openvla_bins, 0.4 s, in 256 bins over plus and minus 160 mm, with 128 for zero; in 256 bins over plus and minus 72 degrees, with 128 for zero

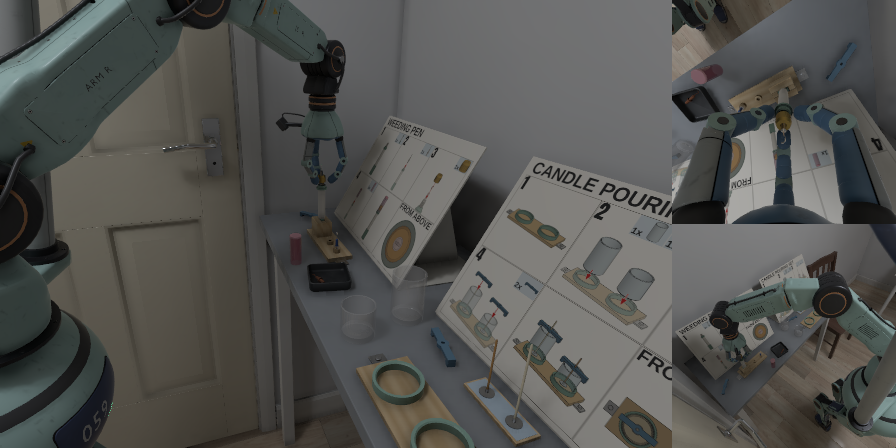R -33 -109 955, -2 92 38, 61 -29 74, 27, tips 0 -21 146, 18 11 147, -19 10 147. Base. Camera 1230, 1 -93 -38

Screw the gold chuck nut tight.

128 128 128 129 44 93 48 128 128 128 128 128 128 128 128 128 128 128 128
